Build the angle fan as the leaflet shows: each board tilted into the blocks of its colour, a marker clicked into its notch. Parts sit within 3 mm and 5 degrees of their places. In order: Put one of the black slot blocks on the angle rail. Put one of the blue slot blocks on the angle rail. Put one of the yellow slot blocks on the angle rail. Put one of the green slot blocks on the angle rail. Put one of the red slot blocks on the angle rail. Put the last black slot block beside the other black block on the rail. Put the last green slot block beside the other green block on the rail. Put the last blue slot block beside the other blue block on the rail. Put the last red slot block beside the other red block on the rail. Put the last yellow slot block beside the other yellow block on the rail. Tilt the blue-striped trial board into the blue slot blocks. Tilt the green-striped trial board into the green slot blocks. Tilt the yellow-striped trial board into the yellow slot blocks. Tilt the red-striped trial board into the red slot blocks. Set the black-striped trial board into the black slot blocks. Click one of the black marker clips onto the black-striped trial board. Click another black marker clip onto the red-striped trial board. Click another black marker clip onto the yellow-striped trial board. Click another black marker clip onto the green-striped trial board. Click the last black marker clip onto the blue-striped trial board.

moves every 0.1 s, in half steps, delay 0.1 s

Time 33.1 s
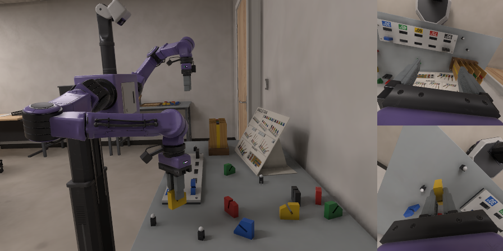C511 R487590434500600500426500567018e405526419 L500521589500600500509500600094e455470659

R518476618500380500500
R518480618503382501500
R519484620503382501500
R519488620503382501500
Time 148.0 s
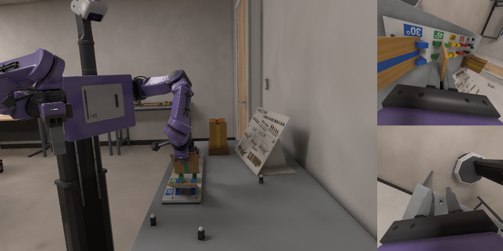C511 R411548417500600500443500582030e329511417 L492583493506571570506429570009e490509531

L497512509
L501512512
L503514515
L503512515
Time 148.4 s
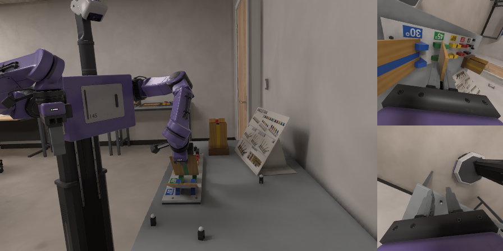C511 R411548417500600500443500582030e329511417 L492586495506571570506429570009e491510532

L501512512
L500508507
hold
hold
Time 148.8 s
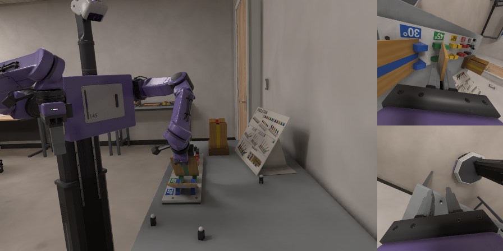C511 R411548417500600500443500582030e329511417 L492588497506570571506429570009e492511533

L500498500499500498500
hold
hold
L500500500
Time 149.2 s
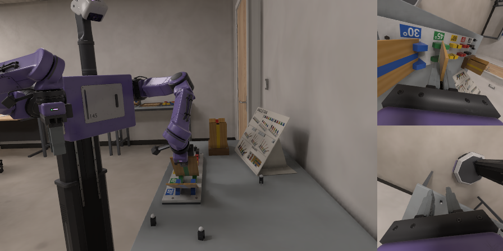C511 R411548417500600500443500582030e329511417 L492587497507571570506429570009e492511533

L501502502
L502506506
L502512513
L501514516
L501514516
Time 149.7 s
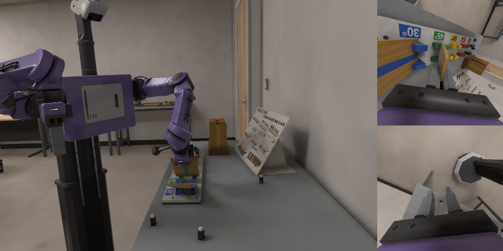C511 R411548417500600500443500582030e329511417 L492588498507571570506429570009e493512534

L501510512
L500506507
hold
L500500500500500500521
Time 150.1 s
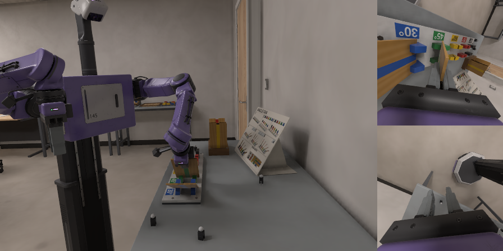C511 R411548417500600500443500582030e329511417 L492591500507571570506429571009e494513536

hold
hold
L500500500
hold
hold
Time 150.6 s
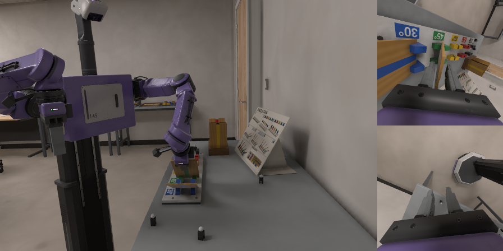C511 R411548417500600500443500582030e329511417 L492591500507571570506429570030e494513536

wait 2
L499494496
L499476477
L496454455
L495442443
L495440443
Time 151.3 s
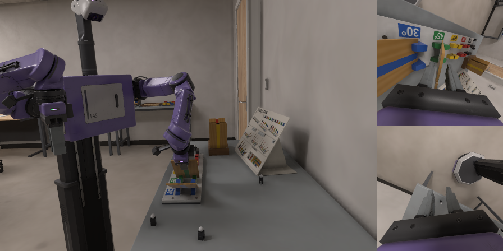C511 R411548417500600500443500582030e329510417 L492587497507571570506429571030e492511533

L506442462499498498500
L522444490497494495500
L545446530491482484500
L564448565486470473500
